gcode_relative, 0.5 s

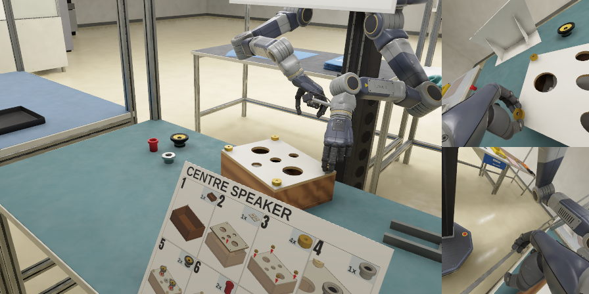R 346 163 1003, 0 0 -100, -67 74 0, 50, tips 14 14 124, 23 79 125, 6 80 125, -10 40 66, -22 39 59. L 494 398 936, 0 0 -100, -78 -63 0, 18, tips 14 -27 124, 24 -61 126, 6 -60 124, -10 -40 62, -21 -40 56. Base. Camera 1300 1060 1433, -50 -76 -41, -84 55 1

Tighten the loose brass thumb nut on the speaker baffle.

T1 G91 G1 X0.0 Y0.0 Z0.0 A0.0 B0.0 C0.0 S50.8
T2 G91 G1 X-0.4 Y0.1 Z0.7 A0.0 B0.0 C-18.8 S3.4
T2 M100 (thumb) 0.4 -1.4 -0.4
T2 M100 (index) 0.3 0.2 -0.8
T2 M100 (middle) 0.1 -0.2 0.2
T2 M100 (ring) 0.1 -0.9 -3.0
T2 M100 (little) -1.1 -1.4 -2.6
